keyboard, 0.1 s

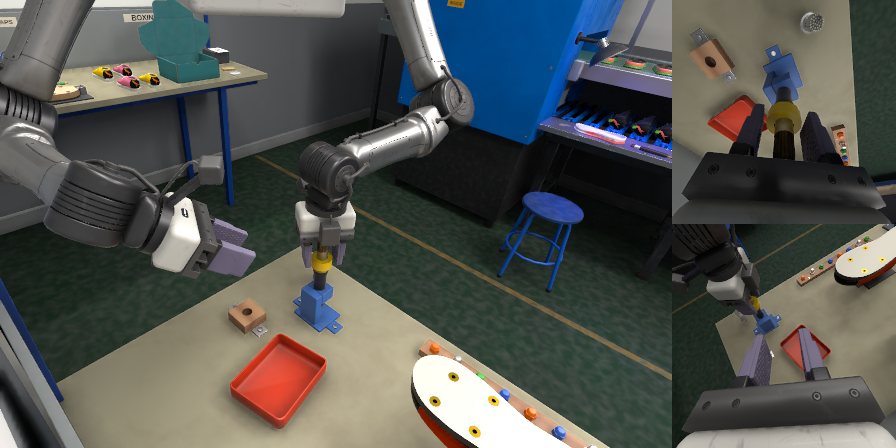R -105 337 414, 76 56 32, 39 0 -92, 36. L 13 453 563, 0 100 0, 97 0 24, 46. Base. Camera 1430, 5 56 83, 100 -8 0

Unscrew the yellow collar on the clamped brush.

L> e12
